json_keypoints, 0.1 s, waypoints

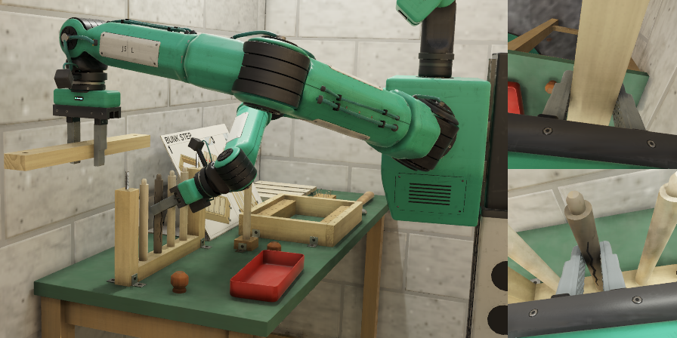R 629 153 136, 86 -11 -50, -13 -99 0, 17. L 647 463 288, 0 0 -100, 99 -13 0, 40. Camera 69 1591 475, 23 -96 -16, -97 -24 3
{"right": {"points": [526.2, 165.8, 196.2, 631.8, 171.1, 136.4, 627.1, 134.0, 136.5]}, "left": {"points": [646.4, 463.0, 408.3, 676.2, 459.1, 288.4, 617.0, 466.7, 288.3]}}

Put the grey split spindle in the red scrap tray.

{"right": {"points": [526.9, 165.2, 212.3, 630.7, 162.4, 151.4, 628.3, 142.5, 151.4]}, "left": {"points": [646.1, 462.1, 408.2, 671.0, 458.8, 288.2, 621.8, 465.1, 288.1]}}
